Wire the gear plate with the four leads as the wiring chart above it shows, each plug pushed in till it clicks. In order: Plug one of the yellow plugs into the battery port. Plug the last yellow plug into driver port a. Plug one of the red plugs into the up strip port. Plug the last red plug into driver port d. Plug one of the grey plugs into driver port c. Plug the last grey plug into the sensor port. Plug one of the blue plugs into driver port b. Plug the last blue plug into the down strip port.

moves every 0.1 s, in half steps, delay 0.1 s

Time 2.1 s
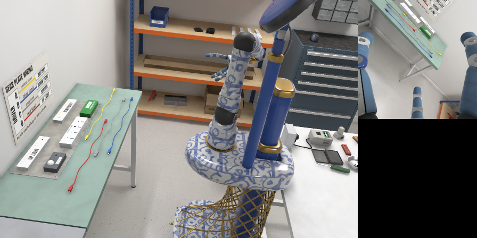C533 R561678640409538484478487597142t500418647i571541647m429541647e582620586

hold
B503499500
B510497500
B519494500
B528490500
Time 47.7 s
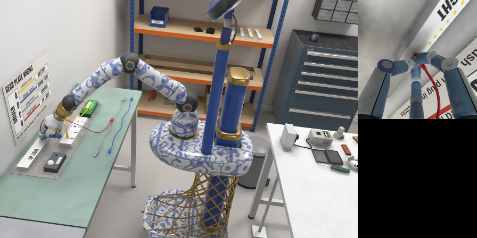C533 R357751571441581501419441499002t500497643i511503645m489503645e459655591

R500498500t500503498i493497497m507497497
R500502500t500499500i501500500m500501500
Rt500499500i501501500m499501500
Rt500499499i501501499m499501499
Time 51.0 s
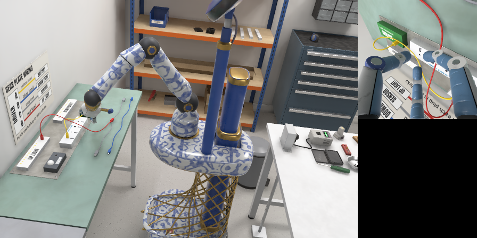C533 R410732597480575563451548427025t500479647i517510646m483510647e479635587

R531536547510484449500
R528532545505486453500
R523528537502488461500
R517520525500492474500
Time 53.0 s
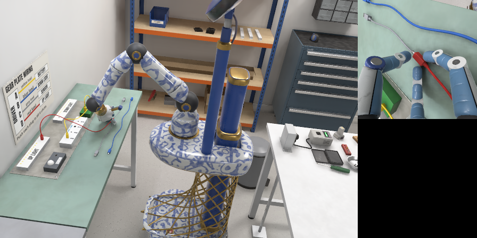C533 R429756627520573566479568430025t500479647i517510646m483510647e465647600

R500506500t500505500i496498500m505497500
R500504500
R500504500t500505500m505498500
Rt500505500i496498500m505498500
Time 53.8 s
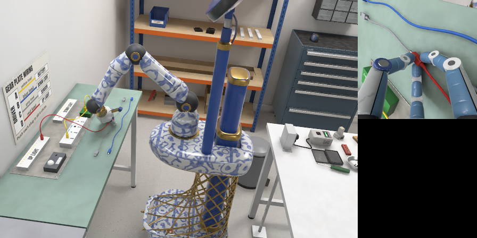C533 R429758627519573566479568430011t500487647i513506646m488505647e465648600

R500506500t500518488i476488484m525487482
Rm523488484
R500498500t500514492m523490485
R499488502i477490485
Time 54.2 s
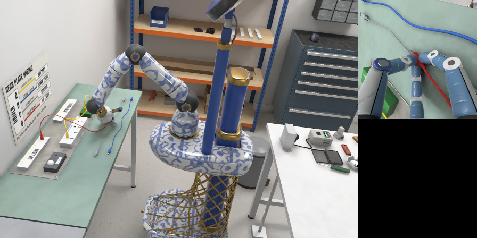C533 R429758627519573566479569430006t500490644i512505645m490503645e464648600

R499478502
R500470500
R500466500t500512493i476490485m524491484
R500464500
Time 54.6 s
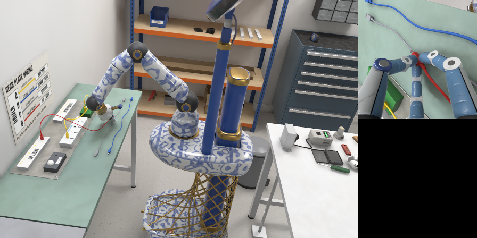C533 R429752627519573566479568430005t500492644i512505645m490504646e468644600

R500474500
R500488500
hold
Ri475491484
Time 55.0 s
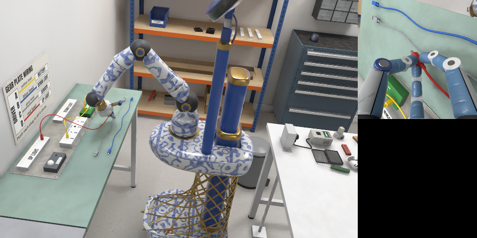C533 R429748627519573565479568430005t500492644i512505645m490504646e470643600

hold
R495486497t500513492i473489481m527490480
R486464493i472489480m528490480
R479454491500500507500t500513492
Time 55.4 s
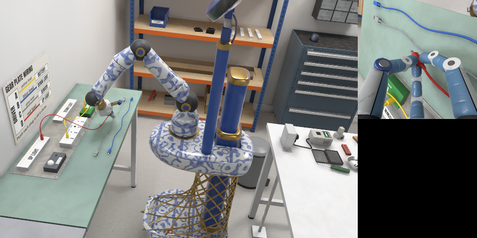C533 R428745626519573566479568430005t500492644i512505645m490504646e471642599

R479462491502504518500
R479470491505508529500
R479476491505512539500t500512493i471489479m529490479
R478478490504512548500
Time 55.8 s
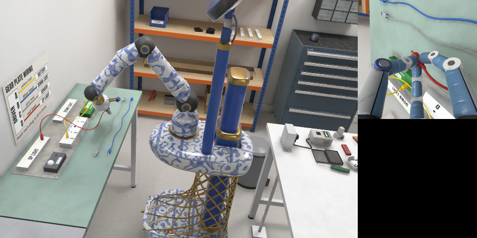C533 R423738624510574566465565432005t500493643i512505645m490504646e475638598

R476478489500514550500
R473480487495514552500
R471482486490514551500
R472484488486514551500t500511494i470489478m529490478
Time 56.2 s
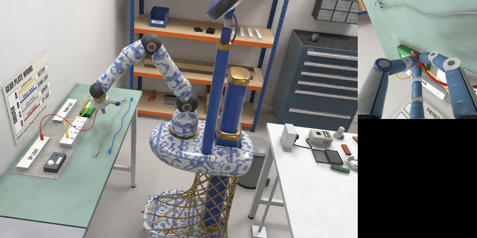C533 R416734621486575565434541437005t500493643i512506645m490504646e483632594

R470486487480514549500
R470488487476516547500
R470490487474516543500
R467490488470516542500t500510495m530490478
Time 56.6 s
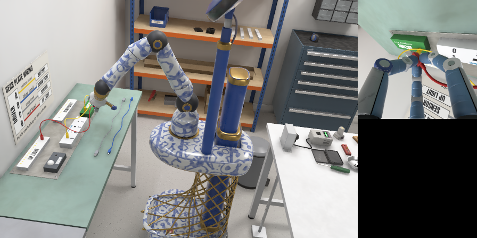C533 R410731619468576556419510442005t500493644i512506645m490504646e488629594

R467492488466516540500
R467494488464516536500
R467496488461516534500
R466498490458516530500e505498518
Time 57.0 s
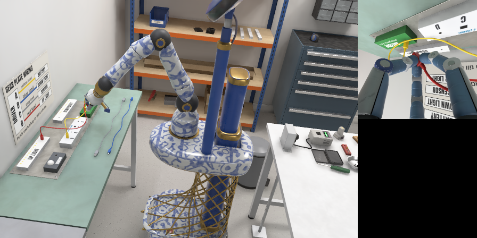C533 R402730615452577542415472455005t500493644i512506645m490504646e491627595

R466500490455516525500
R465506491452518521500t500509495i470490478m530491478
R467514492453518517500
R472520496455516513500
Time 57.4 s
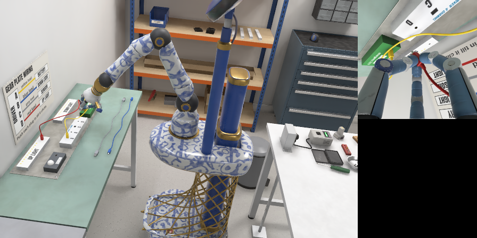C533 R395731612443579522418446480005t500493644i512506645m490504646e491627599

R479524498457514510500
R488528499468512505500
R492534502482506502500t500508495m530492478
R493530503
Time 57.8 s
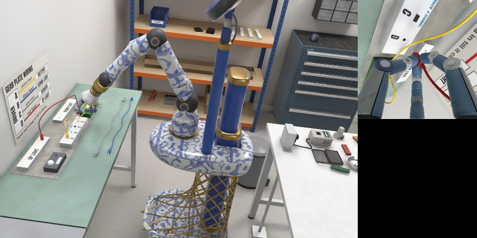C533 R390738611440580506421439505005t500493644i512506645m490505646e485631605

R497514501
R500504500500500500500t500507496i470491478
hold
hold
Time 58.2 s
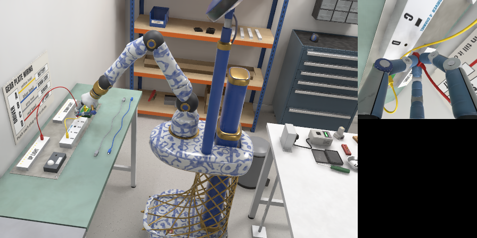C533 R390740611440579505421439506005t500493644i512506645m490505646e484632603

R500498500t500507497m531493478
Rt500506497
hold
hold
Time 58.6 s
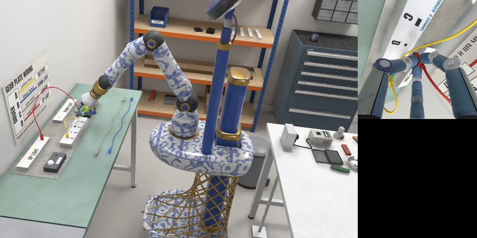C533 R390740611440579505421439505005t500492644i512506645m490505646e484632603

R501514503501502498500t500507496i467490475m533491475
R499524504501506498500t500508496i467489474m533491474
R499522502i467490475m533491475
R500516500m533492475
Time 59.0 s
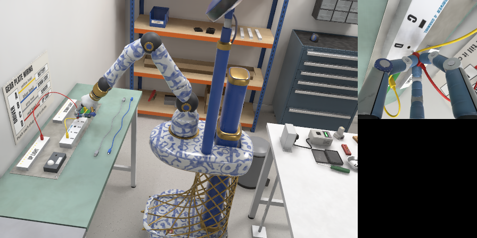C533 R390744612440580507420440507005t500493644i512506645m490505646e481634598

R502512501502500501500t500507496
R500510500
R500508500
R499508502t500506497
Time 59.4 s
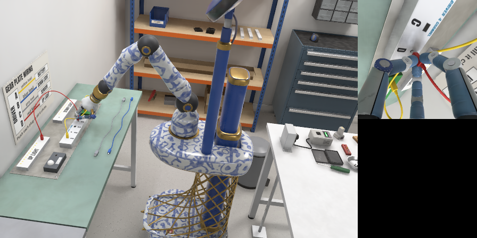C533 R390746612440580508421440507005t500493644i512506645m490505646e479635594

hold
R500504500
hold
hold
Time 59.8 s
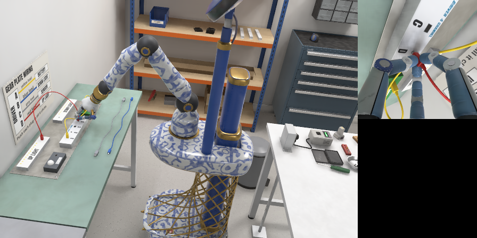C533 R390747612440580508421439507005t500493644i511506645m490505646e478635593

Rt500505498
hold
hold
R497510501i467490474m534492473
R497516501i466489473m535492473
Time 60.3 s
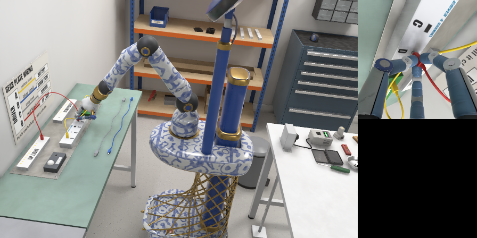C533 R390747612440580508421439507005t500493644i511506645m490505646e478635593

R497520501
R497522501
R496516502501500498500i466489473
Rt500517489i472483479m528483477
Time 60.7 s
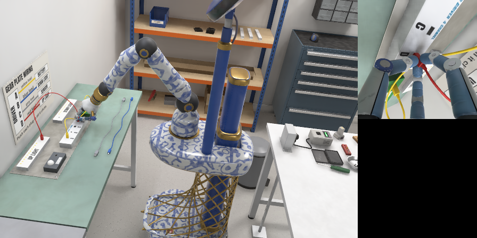C533 R390749612440579508421439507005t500494643i512507645m491506646e476637591

hold
Rt500516489
hold
R494510501
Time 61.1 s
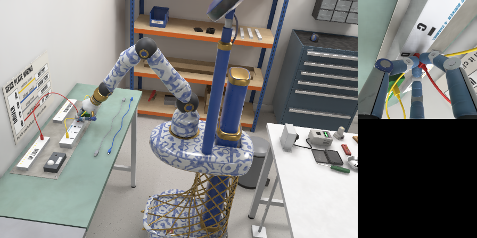C533 R390749612440580508421439507003t500495642i512506645m490504645e476637591

R497500501t500513491i473486480m527486479
R499490502
R499490502i474487481m526487480
hold
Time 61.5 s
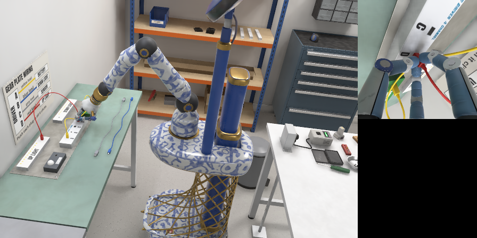C533 R390748612441580508420440506003t500494643i512504645m490503645e477636592

Ri474489482m526489481
hold
Rt500511494i480492488m520492487
R500498500t500504498i493497496m507497496e500500493
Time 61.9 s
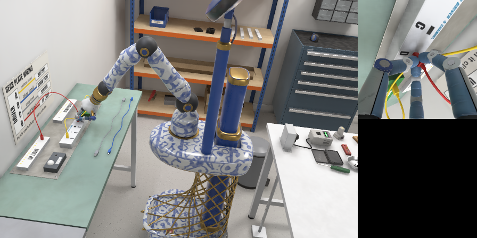C533 R390748612441580508420440507004t500494643i512504645m490502645e477636593

R502500501t500499500i501500500m499500500e498502489
Rt500499500i501500500m499500500e498502492
Rt500498499i501501499m499501499
Rm499501499
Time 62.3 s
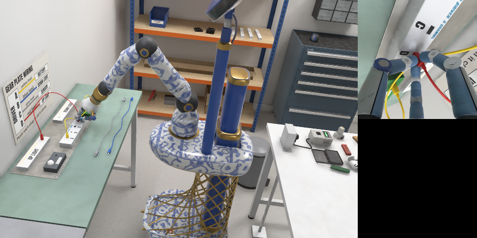C533 R390748612440580508420440507008t500492643i514505646m488503646e477636591

hold
R500500500t500499500
hold
hold
R507490500t500495502i503503501m496504501
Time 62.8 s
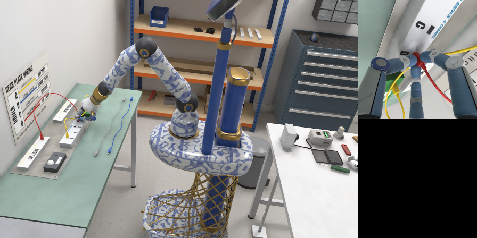C533 R390748612440580508420440507010t500490643i515505645m487504645e477636591

R516478498t500492503i505505501m495505501
R524466497t500492503i504505501m496505501
R530456494t500494502i501502501
R538448494498500499500m499502501
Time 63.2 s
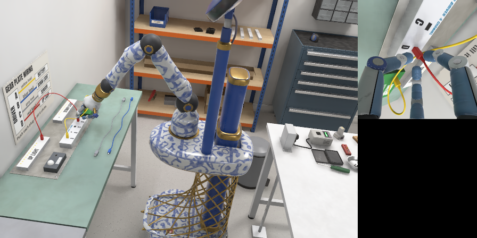C533 R394743612440580508421440507023t500483645i519510646m483509646e482633593

R542444492496502499500t500496501i501501501m498502501
R534458489486508503500
R523482479472514503500
R518494473460518502500m499501500
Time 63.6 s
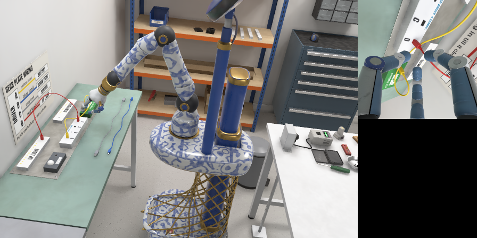C533 R402733609439579505422439514027t500478647i519511647m481510647e496626602

R520492473454524501500
R524492468449526497500
R523492465447524494500
R522492467446526491500
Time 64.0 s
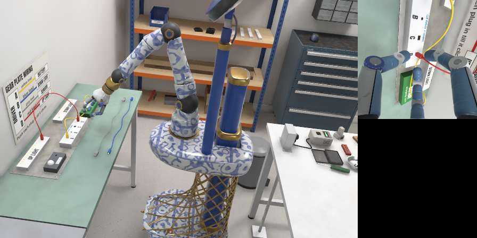C533 R407731601440579487427454551029t500478647i520511647m481511647e504627622

R522494467447526489500
R522500464448524485500
R522502467448524480500
R521506468452524475500
